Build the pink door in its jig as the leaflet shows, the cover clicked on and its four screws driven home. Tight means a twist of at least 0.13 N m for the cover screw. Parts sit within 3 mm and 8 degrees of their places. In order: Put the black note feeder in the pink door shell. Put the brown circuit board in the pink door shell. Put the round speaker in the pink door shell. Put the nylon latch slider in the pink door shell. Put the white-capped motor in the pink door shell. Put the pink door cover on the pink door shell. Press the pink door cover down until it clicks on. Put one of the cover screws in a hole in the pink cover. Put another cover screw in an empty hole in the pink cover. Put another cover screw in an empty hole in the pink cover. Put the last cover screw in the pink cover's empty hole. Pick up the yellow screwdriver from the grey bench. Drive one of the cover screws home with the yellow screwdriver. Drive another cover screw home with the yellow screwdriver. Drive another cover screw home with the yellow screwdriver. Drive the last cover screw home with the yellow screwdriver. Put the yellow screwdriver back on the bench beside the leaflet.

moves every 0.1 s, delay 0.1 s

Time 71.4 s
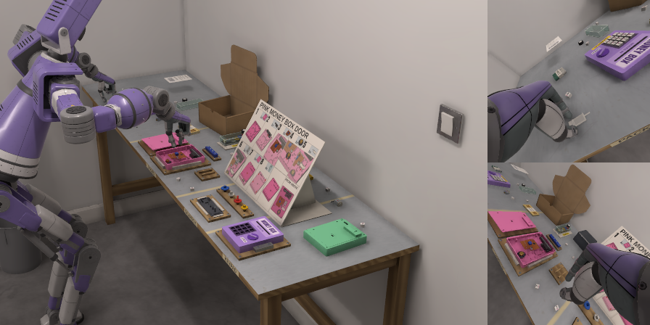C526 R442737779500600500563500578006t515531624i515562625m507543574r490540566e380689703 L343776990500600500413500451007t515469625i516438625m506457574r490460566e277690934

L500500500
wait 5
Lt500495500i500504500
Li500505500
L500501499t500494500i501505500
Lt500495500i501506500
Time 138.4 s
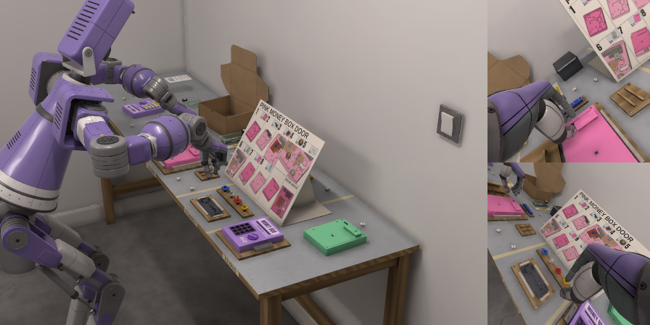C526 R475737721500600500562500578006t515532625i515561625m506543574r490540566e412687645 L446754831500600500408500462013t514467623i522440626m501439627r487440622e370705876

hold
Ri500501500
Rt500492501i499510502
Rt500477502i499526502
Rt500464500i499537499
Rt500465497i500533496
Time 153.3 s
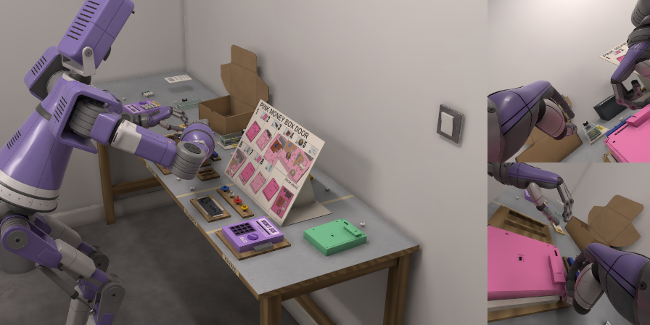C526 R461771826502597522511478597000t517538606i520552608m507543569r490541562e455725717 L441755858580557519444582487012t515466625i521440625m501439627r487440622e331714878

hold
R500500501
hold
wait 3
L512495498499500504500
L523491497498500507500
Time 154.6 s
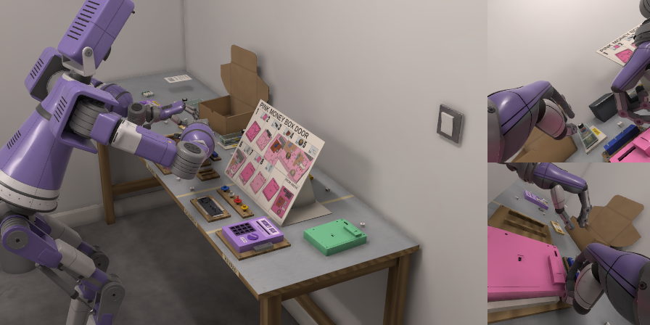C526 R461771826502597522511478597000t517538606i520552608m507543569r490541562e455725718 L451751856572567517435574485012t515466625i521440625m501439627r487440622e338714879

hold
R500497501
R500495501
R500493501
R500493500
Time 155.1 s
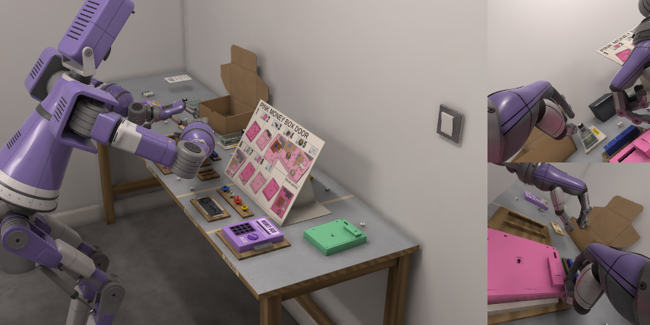C526 R461770826502597522511478597000t517538606i520552608m507543569r490541562e455724718 L451751856573567517435575484012t515466625i521440625m501439627r487440622e338714879

R500495500
hold
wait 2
R500500500501500500500
R500501499502500500500
R501501499503501500500
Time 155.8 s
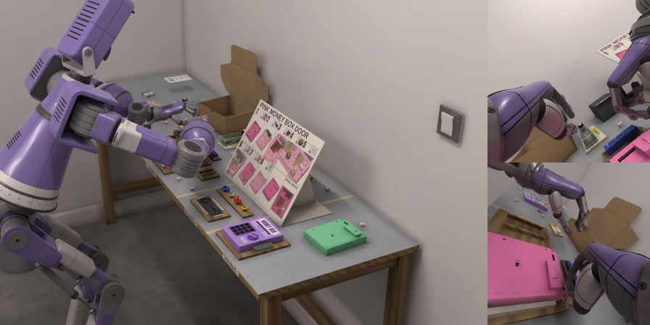C526 R461768826502597523511477597000t517538606i520552608m507543569r490541562e455724717 L451751856573567517435575484012t515466625i521440625m501439627r487440622e338714879

hold
R500500500502500499500
R500501500503499499500
hold
R500501499502500500500
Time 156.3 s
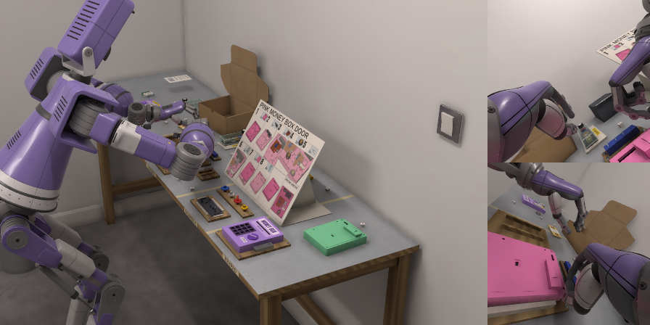C526 R461769826503596528511472595000t517538606i520552608m507543569r490541562e455725715 L451751856573567517435575484012t515466625i521440625m501439627r487440622e338714879

R500500500502500500500
R500500500502500500500
R500500500502500500500
R500501499503500500500
hold
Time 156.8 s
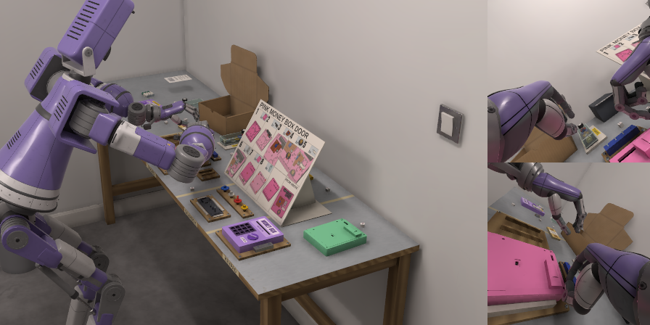C526 R461769826503595531511469594000t517538606i520552608m507543569r490541562e454727714 L451751856573567517435575484012t515466625i521440625m501439627r487440622e338714879

R500501499502500500500
R500501500502500499500
R501501500503500499500t501502500
hold
R500501499502501500500
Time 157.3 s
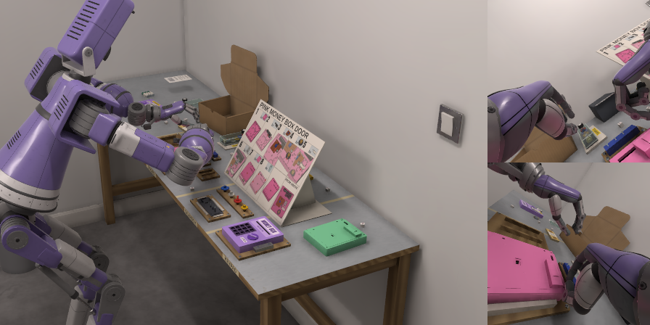C526 R461769826504593535510464593000t517539606i520552608m507543569r490541562e453728713 L451751856573567517435575484012t515466625i521440625m501439627r487440622e338714879

R500500500502500500500
R500501500502500500500
R500501500502500500500
R500501499502500500500
hold
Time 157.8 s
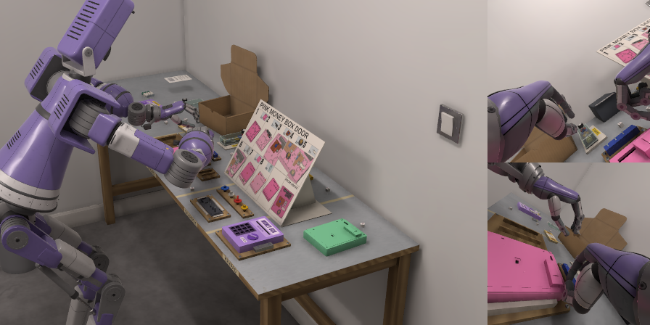C526 R461770826504592539511461592000t518539606i520552608m507543569r490541562e452729711 L451751856573567517435575484012t515466625i521440625m501439627r487440622e338714879

R500500500501500500500
hold
hold
hold
Le497504499
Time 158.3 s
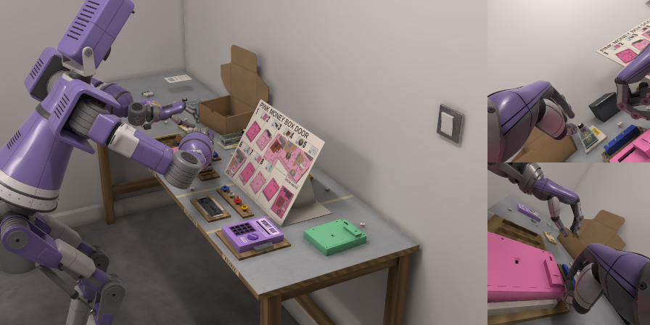C526 R461769826504592540511460591000t518539606i520552608m507543569r490541562e452729711 L451751856573567517435575484012t515466625i521440625m501439627r487440622e338714879

Le494510497
Re502497500 Le492514495
Le492515494
Le492514494
Le493515493
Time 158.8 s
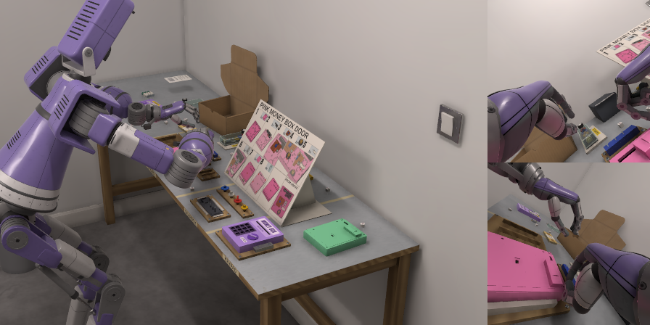C526 R461769826504592540510460591000t518539606i520552608m507543569r490541562e453729711 L451751856572567517435574485012t515466625i521440625m501439627r487440622e336719877

Le493516492
L504500500500504500500
L510501501500510500500
L517501503500517499500
L522502503500522498500
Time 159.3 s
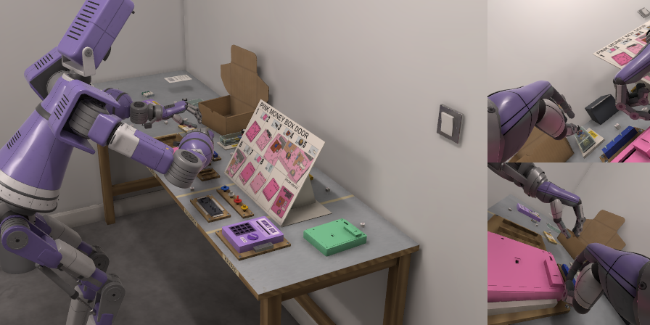C526 R461769826504592540511460591000t518539606i520552608m507543569r490541562e453729711 L454752856574567510434575491012t515466625i521440625m501439627r487440622e333724875

L525502503500525499500
L525504503500525500500
L523505504500525500500
L522506503500524500500
L519502501500520499500
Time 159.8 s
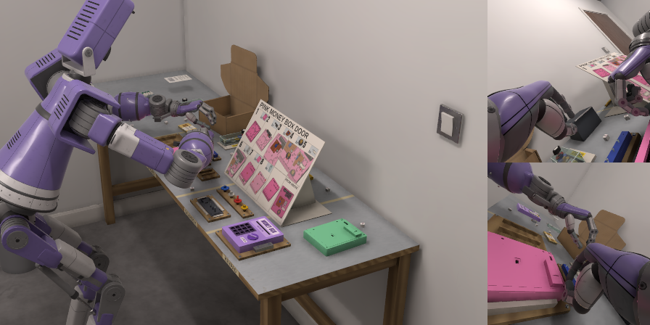C526 R461769826504592540511460591000t518539606i520552608m507543569r490541562e453729711 L467753856572565476438576520012t515466625i521440625m501439627r487440622e343738867

L514501501500515499500
L507500501500508499500
L503499500500503500500
L500500499
hold
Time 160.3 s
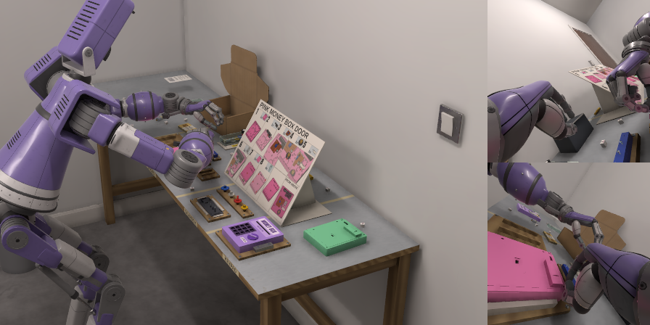C526 R461769826504592540511460591000t518539606i520552608m507543569r490541562e453729711 L472753856567564463444577531012t515466625i521440625m501439627r487440622e358740864

hold
hold
R501500499
hold
R501500500
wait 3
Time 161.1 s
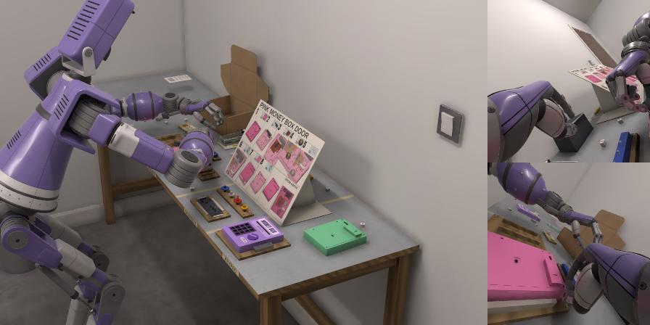C526 R462769826504592540511460591000t518539606i520552608m507543569r490541562e453729711 L472754856567565463444576531012t515466625i521440625m501439627r487440622e357740864

hold
R500501500
R500503500
hold
R500503500
hold
R500502500
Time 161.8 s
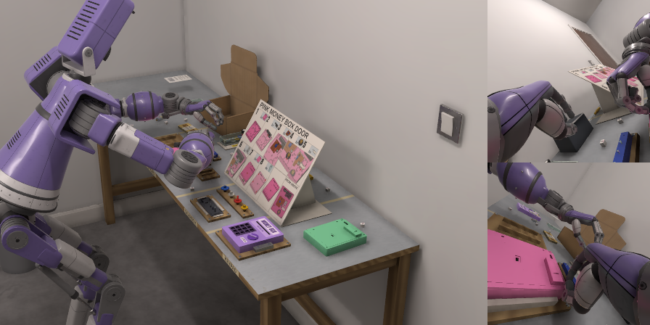C526 R462771826504592540511460591000t518539606i520552608m507543569r490541562e453729711 L472754856567565463444576531012t515466625i521440625m501439627r487440622e357740864

hold
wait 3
R499500499
hold
hold
hold
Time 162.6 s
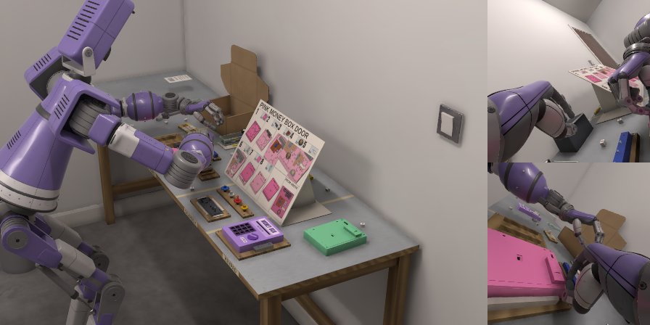C526 R461771826504592540510460591000t518539606i520552608m507543569r490541562e452729711 L472754856567565463444576531012t515466625i521440625m501439627r487440622e357740864

Rt500501500
Rt500499500i500499500
Ri500501500
Rt500498500i500502500
Rt500496500i499507500m500500502r500499502
Rt500497500m500500503r500499503
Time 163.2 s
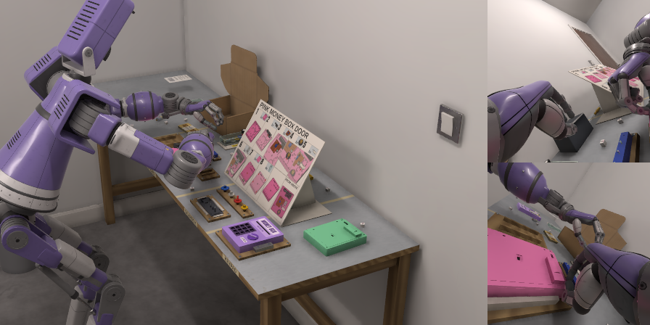C526 R461771826504592540511460591000t517537607i520554608m507543569r490541562e452729711 L472754856567565463444576531012t515466625i521440625m501439627r487440622e357740864

hold
hold
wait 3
Rt500498501
R500498500499500500500
R500494500498500500500
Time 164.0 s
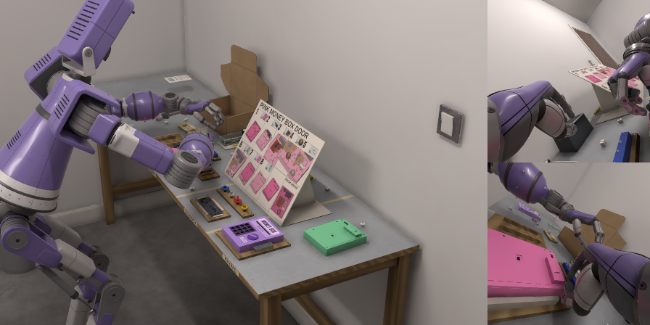C526 R461771826504592540511460591001t517535606i519559608m507543572r490540564e453729711 L472754856567565463444576531012t515466625i521440625m501439627r487440622e357740864

R501491501494500500500t500499500
R502493501488500501500t500501500m500500501r500500501
R502495502483500502500m500500502
R502495502479500503500t500501500r500500501
R501494501479500503500r500500501
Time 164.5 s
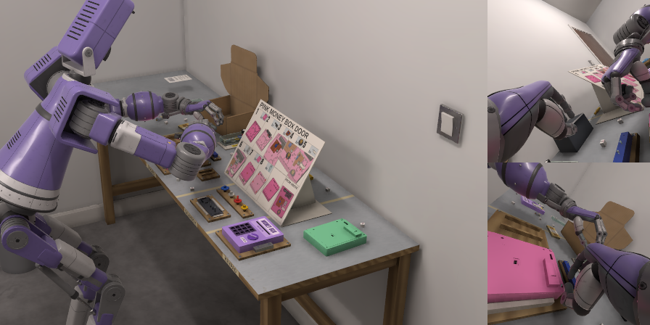C526 R462768826502598521511479597002t518535607i519559608m507543574r490540565e457721719 L472754856567565463444576531012t515466625i521440625m501439627r487440622e357740864

R501495500484500502500
R501497500490500501500
hold
R500500500
hold
